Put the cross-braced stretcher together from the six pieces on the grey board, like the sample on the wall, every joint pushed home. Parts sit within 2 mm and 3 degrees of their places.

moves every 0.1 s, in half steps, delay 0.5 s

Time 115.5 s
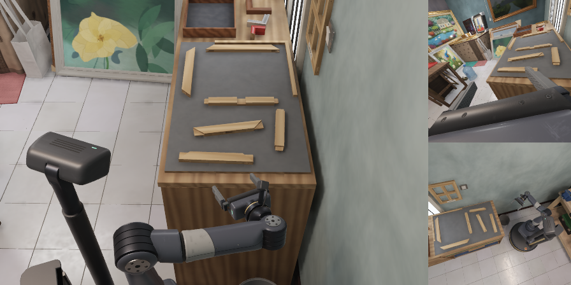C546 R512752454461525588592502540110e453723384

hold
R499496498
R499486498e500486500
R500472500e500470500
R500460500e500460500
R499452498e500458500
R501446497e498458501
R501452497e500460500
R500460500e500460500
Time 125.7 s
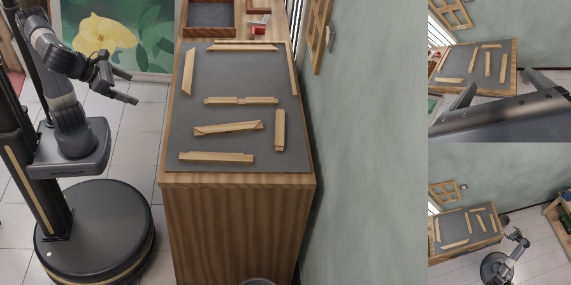C546 R437710518574564520527500404110e352688578

B505541493
B505535494
B504528496
B503521497
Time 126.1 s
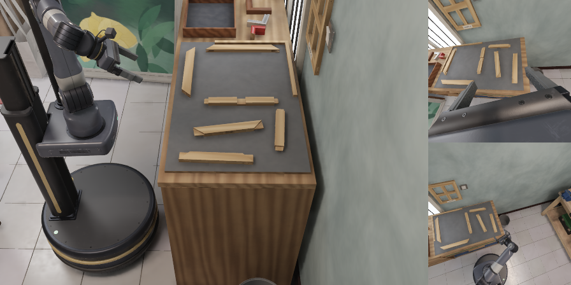C546 R438710539574564518524500403110e354688604

B502514498
hold
hold
hold
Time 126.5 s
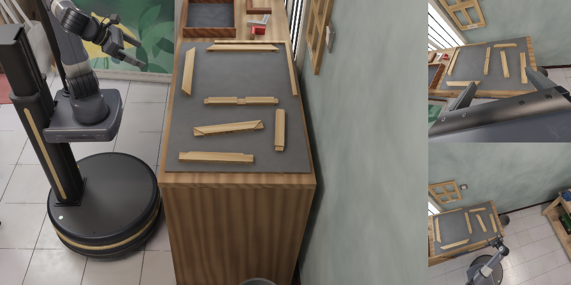C546 R439710556575564517522500402110e356688620

hold
hold
R514524496500502500500
R529552492500504500496
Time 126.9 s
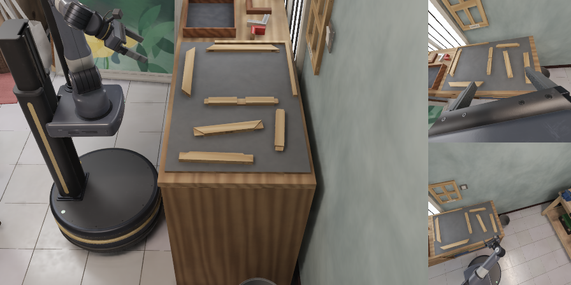C546 R439710559575564516522500402110e356688623

R539572489501504497500
R545582489501506497494
R549588487501506497500
R549590487501506497493
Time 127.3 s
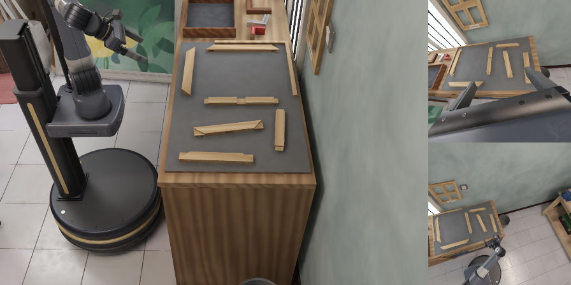C546 R439711558575564516522499402110e356688623

R549592487501508497500
R549590487499508498493
R551590486499506498500
R551590486501506497494
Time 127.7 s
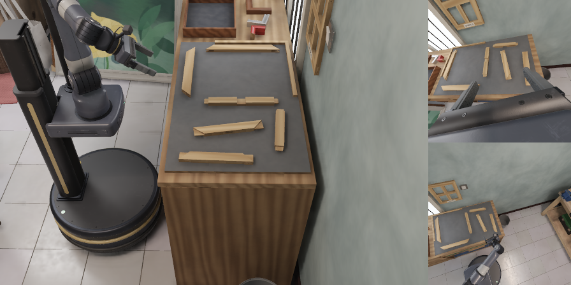C546 R450730556576563514518500402100e358688619

R549590487501506497500
R549590487501506497494
R549590487501508497500
R549590487499508498493
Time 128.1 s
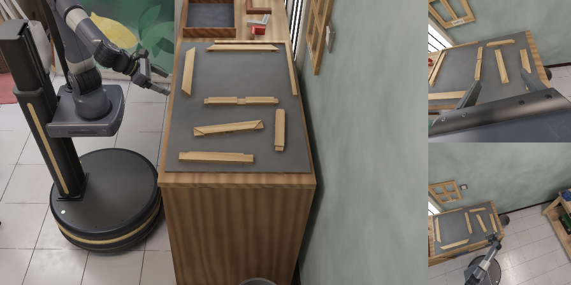C546 R459747554578562510513500401086e364687610

R545584489499506498500
R542576490501506497491
R535562491
R525548493499504498500
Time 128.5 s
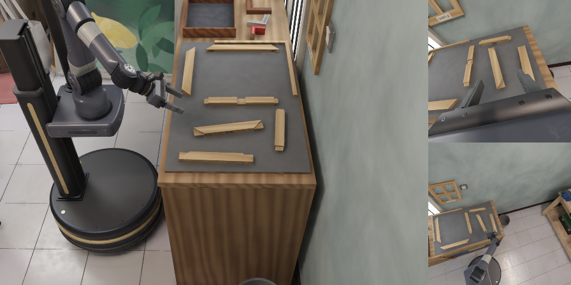C546 R470768551579561507509501400074e375689598

R514526496
hold
hold
hold
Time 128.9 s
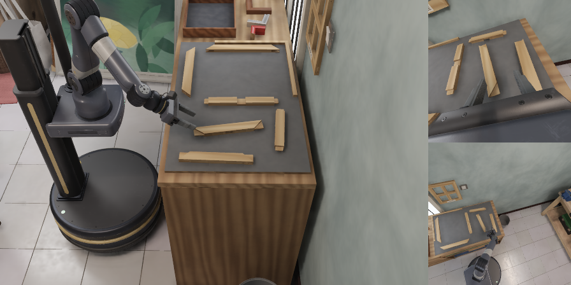C546 R481788548580560503504501400058e388694588

hold
hold
hold
R498496501
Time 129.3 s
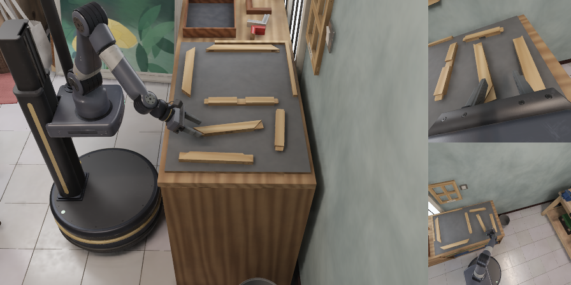C546 R483791548580559502503500400058e391696586

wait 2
R500500500
hold
B501503500
B504511499
B508523498
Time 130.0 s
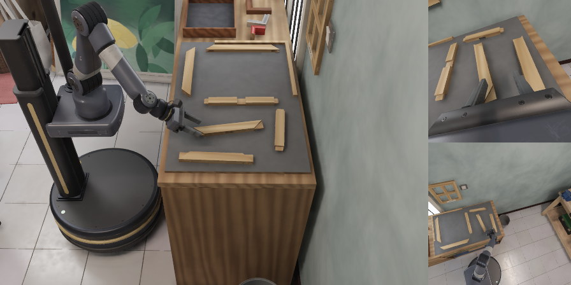C546 R483791548580559502503500400058e391695587

B513535498
B516544498
B518550497
B520556496
B522559496
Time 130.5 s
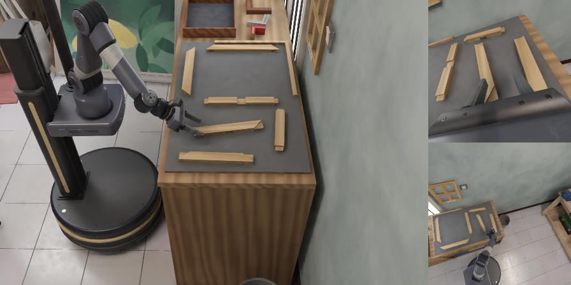C546 R484791551581559502502500400058e392695591

B522558497
B521556497
B518550497
B515543497
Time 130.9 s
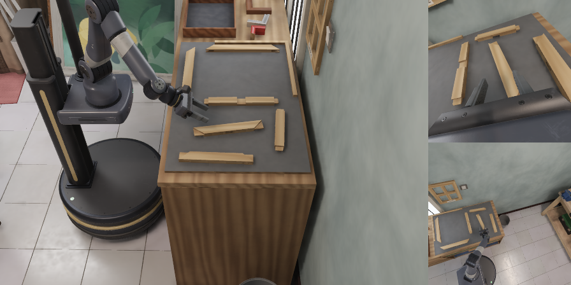C546 R492791576581559501501500400058e400695613

B512533498
B508523499
B504511499
hold
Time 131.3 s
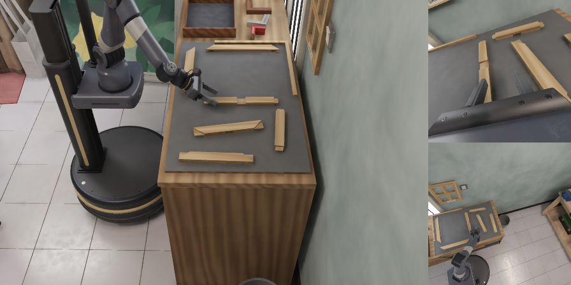C546 R500791596580559500500500400058e409695637

hold
hold
hold
R517516503
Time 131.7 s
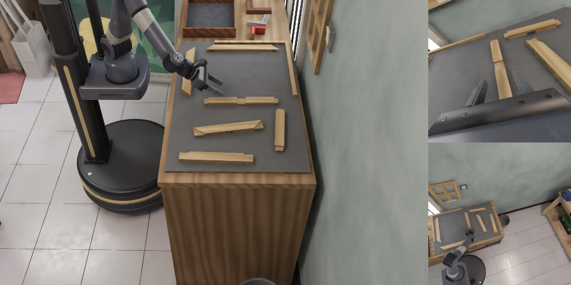C546 R503791606580559500500500400058e412695648

R535534504
R545546504
R545548504
R543546503
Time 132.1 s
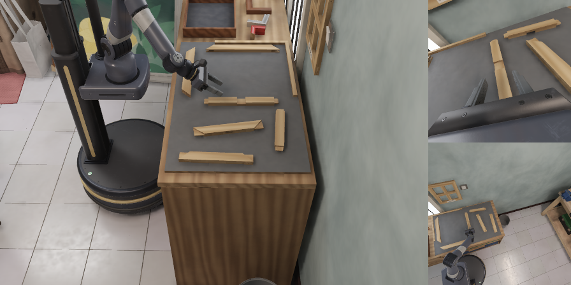C546 R503791606581559500500500400058e412695647

R534538503
R525530502
R518522501
R509510500
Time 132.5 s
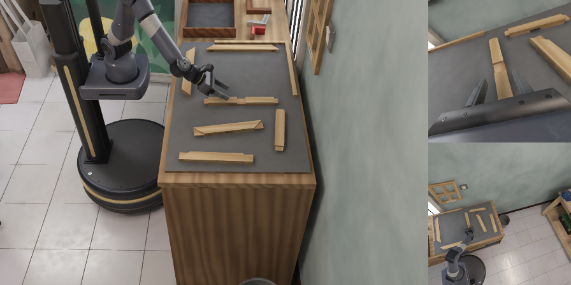C546 R512800607580559500500500400058e422701643

hold
hold
R497498499500500500464
R499500498
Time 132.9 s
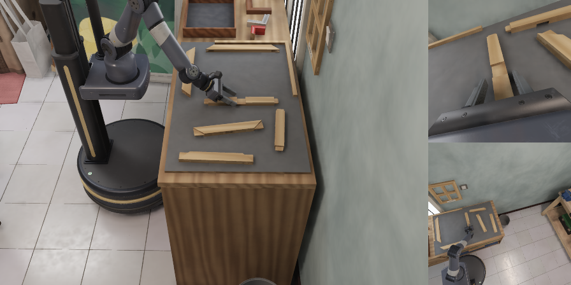C546 R519807607580559500500500400058e429706640

R500500500
hold
hold
hold
hold
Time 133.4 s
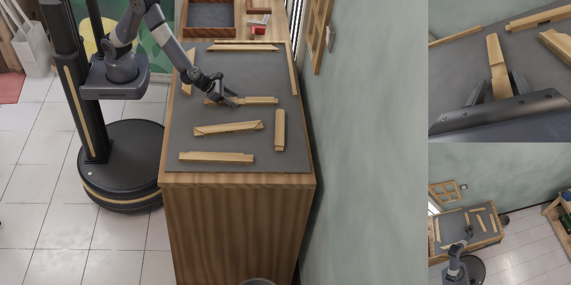C546 R519808607580559500500500400051e429706639

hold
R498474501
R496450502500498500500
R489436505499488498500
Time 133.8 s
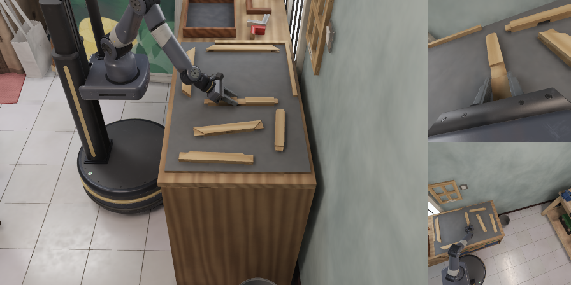C546 R519808607580559500500500400036e430706639

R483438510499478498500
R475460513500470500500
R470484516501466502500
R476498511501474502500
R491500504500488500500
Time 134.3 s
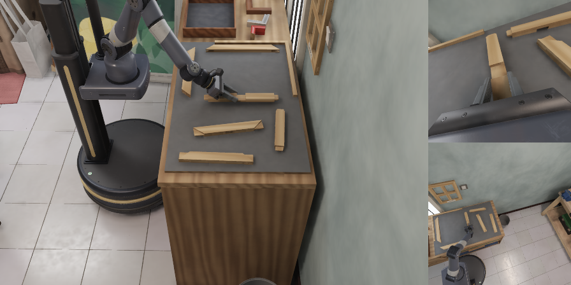C546 R518797608581559505506500400034e425703642

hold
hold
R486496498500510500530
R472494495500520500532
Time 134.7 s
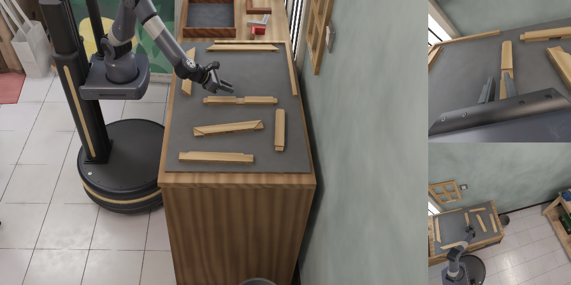C546 R513794610578560520525500403022e421701641

R460490494500526500500
R459490492500528500523
R464492492502526499500
R472496495500520500500
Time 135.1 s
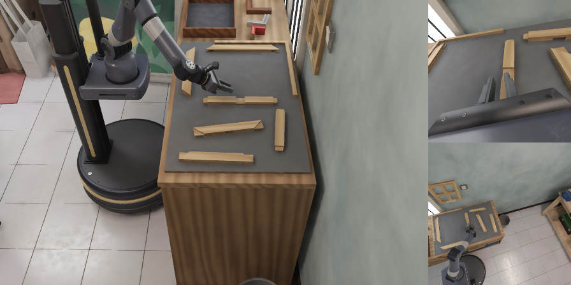C546 R512794610578560519524500403026e420701641

R483498497500512500500
hold
hold
hold
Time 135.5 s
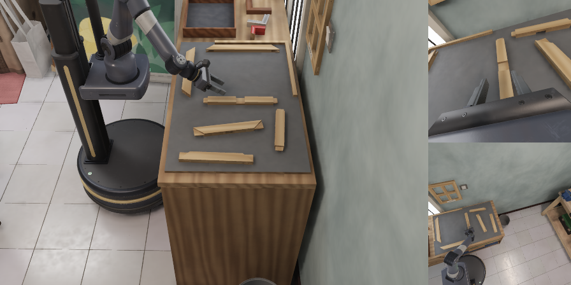C546 R504792608580559504504501400058e413696647

R520514500
R539530500
R548542501
R548544501
R544542500498500501500
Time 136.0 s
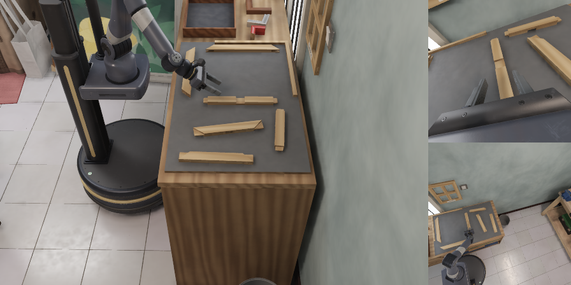C546 R502792608581559499499501400058e412695648

R535536500
R526530499500500500500
R520522500
R509510500
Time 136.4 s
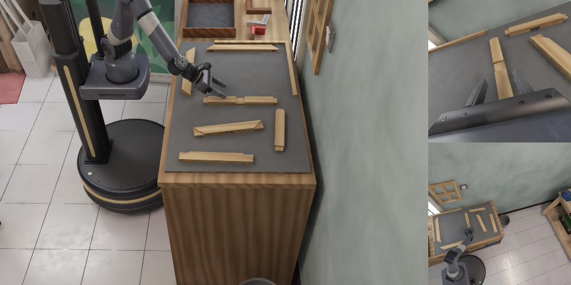C546 R511800608580559500499501400058e422700643

hold
hold
R498500501500500500464
hold
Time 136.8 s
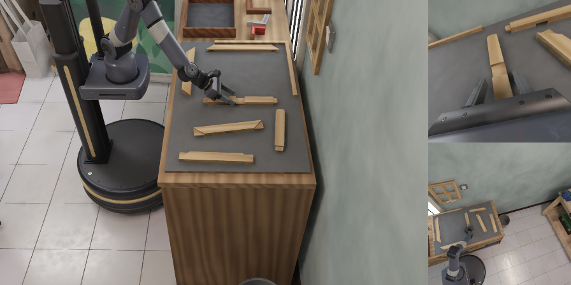C546 R517807608580560499499500400058e429705640

hold
hold
hold
hold
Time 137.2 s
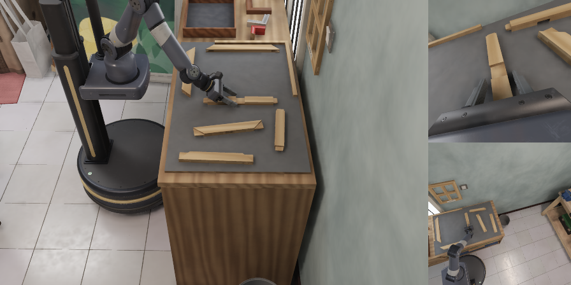C546 R518808608580560499499500400052e429706640

hold
hold
R498476501
R498450501500498500500
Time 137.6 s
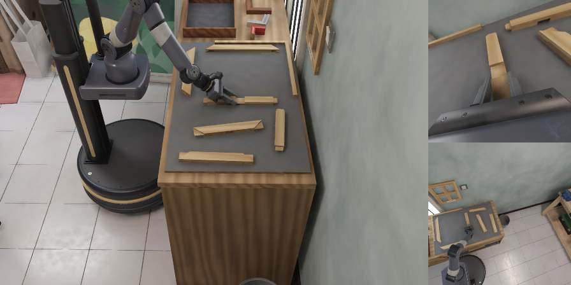C546 R518808608580560499499500400036e429706640

R491436504499488498500
R484438507499478498500
R476458511500470500500
R473482512500466500500
R472498510500462500500
R473508512500464500500
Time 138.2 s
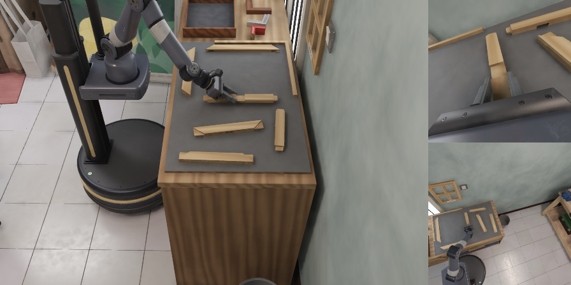C546 R518801608580560501501500400036e424702643

R473522512502466499500
R475532509502470499500
R485544505500480500500
R493548503500490500500
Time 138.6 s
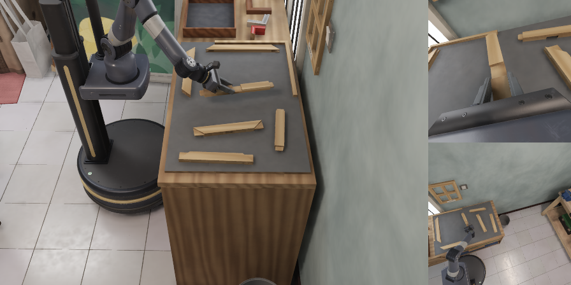C546 R513794610578560519524500403036e421701640

R497542503
R500530500
R500516500
R498504501500500500517
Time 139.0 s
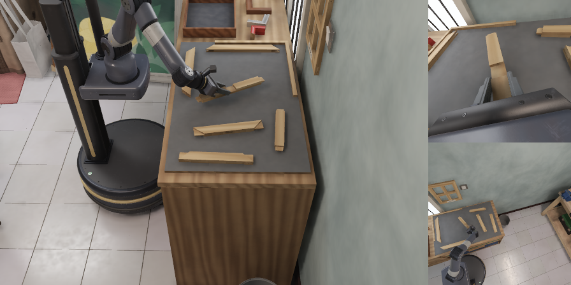C546 R507800612571559538547500412036e424706633

R498502501
hold
hold
hold
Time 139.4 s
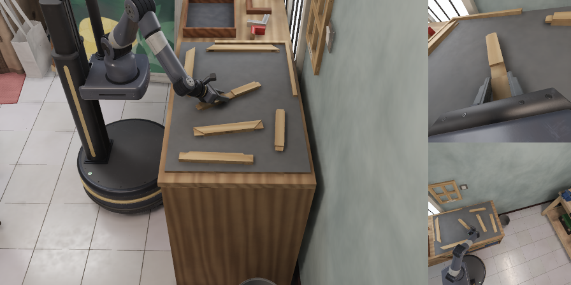C546 R507808613570559540549501413036e427710630

hold
R493474499
R487448490500502500500
R478438470500506500500
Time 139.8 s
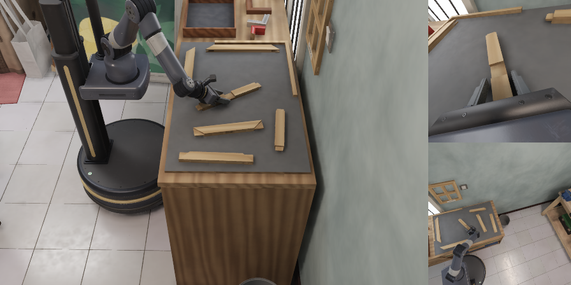C546 R507808613570559540550501413053e427710630

R473448449500510500500
R468460429500514500500
R465472415500516500503
R465482411500518500500
R467488410499520498500
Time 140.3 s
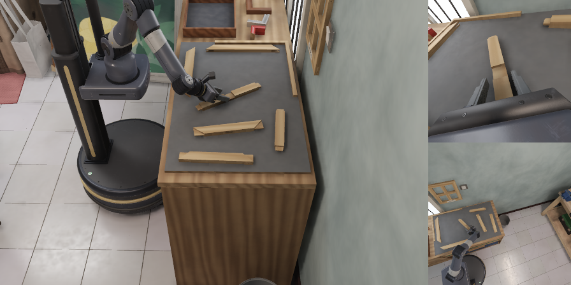C546 R505800610570559539548501412053e422706633

R469494409499520498500
R469496411500520500504
R472496416500518500500
R473496424500516500503
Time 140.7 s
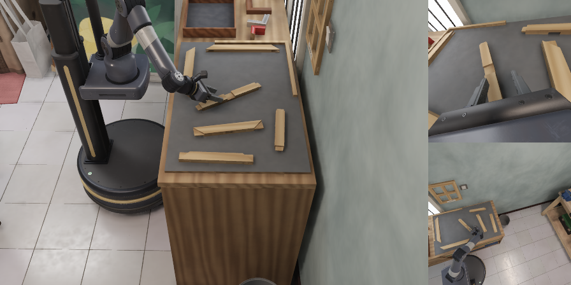C546 R498793594574559532539501408056e416705629

R476496436500514500500
R483498453498510501500
R491498475497506499500
hold
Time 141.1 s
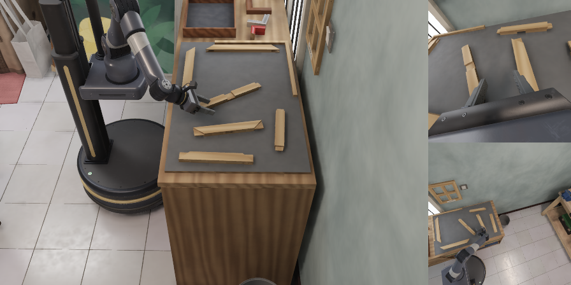C546 R491792574578559520524501403060e412708622

hold
hold
hold
hold
